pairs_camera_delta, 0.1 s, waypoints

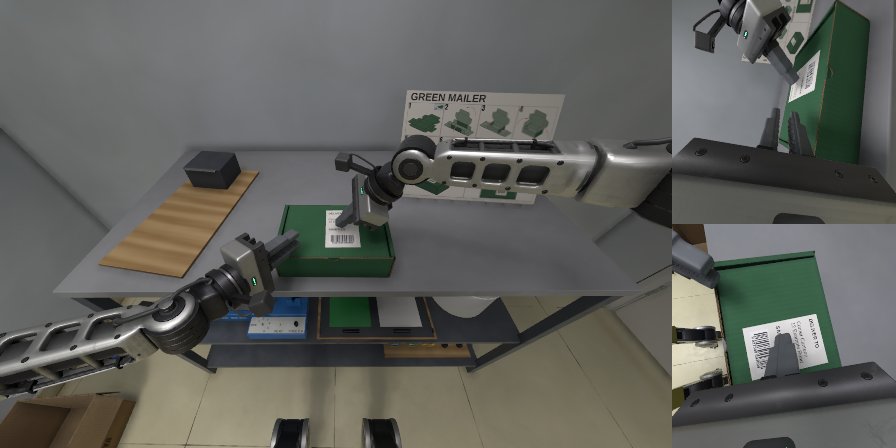R 13 -6 499, -52 45 72, 1 -85 53, 0. L -85 32 433, 59 -47 66, 1 82 58, 13. Base. Head 0 46. Camera 454, 0 -70 -72

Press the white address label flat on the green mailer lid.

R: position x=+0 y=+10 z=+9 rotation rx=-0.3 ry=+0.1 rz=-0.1 grip=+1 | L: position x=-36 y=-11 z=-2 rotation rx=-2.0 ry=+4.2 rz=+2.9 | head pan=+0.1 tilt=-0.1
